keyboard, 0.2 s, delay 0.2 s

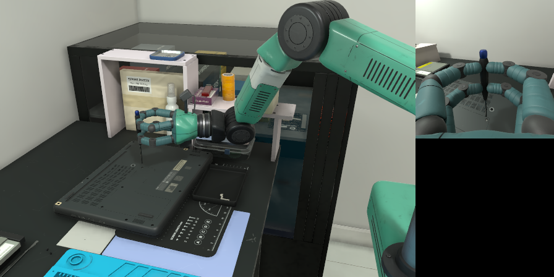R -174 359 800, -100 0 -5, -5 1 100, 5, tips 18 -11 130, 18 10 130, -18 10 130, -18 -11 130. Camera 1280, 0 44 90, 100 0 0

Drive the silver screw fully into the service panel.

> a1 f5 s1 x5
